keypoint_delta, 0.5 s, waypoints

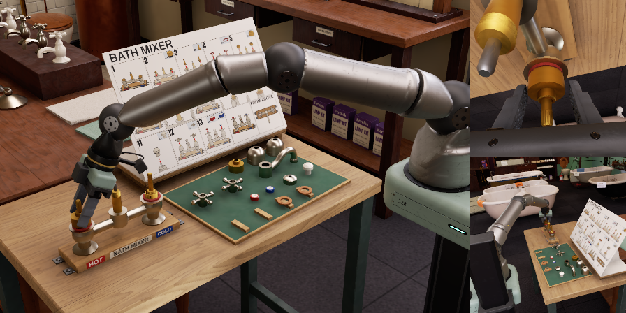R -343 748 1160, -42 88 -21, 46 1 -89, 48. Base. Camera 1680, -1 47 89, 100 1 0

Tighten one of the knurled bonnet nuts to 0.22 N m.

R495500510507500466513499498 B500500500
